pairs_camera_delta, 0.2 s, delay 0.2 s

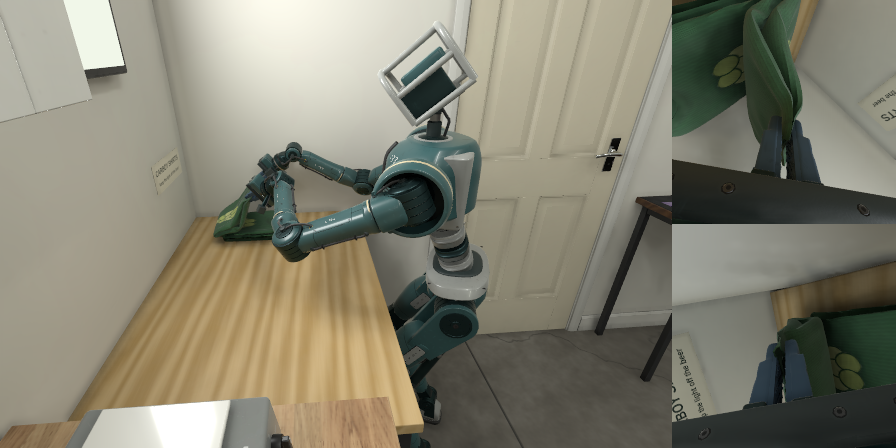R -323 -166 1458, -78 51 36, 63 66 42, 5. L -309 -96 1312, -67 17 72, -62 -66 -42, 7. Base. Camera 1458, -2 -90 -44

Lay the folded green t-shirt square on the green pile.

R: position x=+21 y=+23 z=+14 rotation rx=-0.5 ry=+0.2 rz=-0.4 grip=-1 | L: position x=+22 y=+22 z=+13 rotation rx=-0.4 ry=-0.1 rz=-0.5 grip=-1 | base forward=+0 left=+0 turn_left=+0.0
